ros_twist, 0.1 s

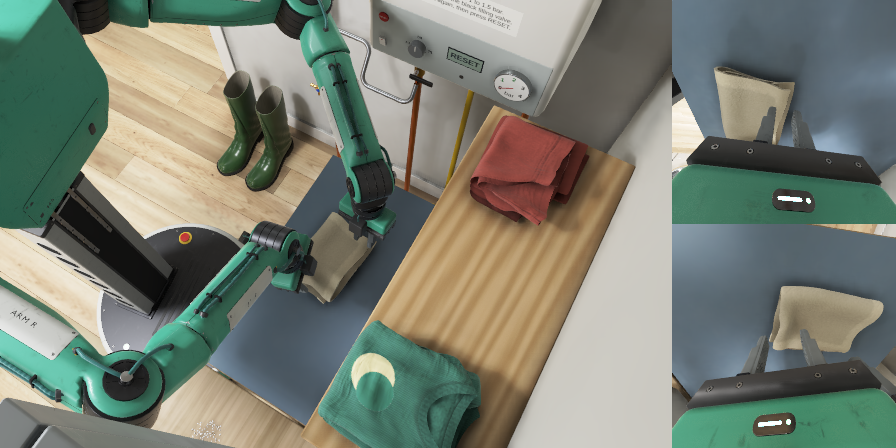R 542 42 979, 14 9 -99, -11 99 8, 47. L 628 169 978, -1 -16 -99, 98 -21 2, 24. Base. Camera 816 -273 2142, -20 35 -91, 92 38 -6

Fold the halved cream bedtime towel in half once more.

right_twist: {linear: {x: -0.033, y: 0.008, z: 0.023}, angular: {x: -0.11, y: -0.13, z: 0.57}}
right_gripper: {position: 0.047}
left_twist: {linear: {x: 0.013, y: -0.007, z: -0.001}, angular: {x: 0.11, y: 0.02, z: 0.00}}
left_gripper: {position: 0.018}
cmd_vel: {linear: {x: 0.000, y: 0.000}, angular: {z: 0.00}}
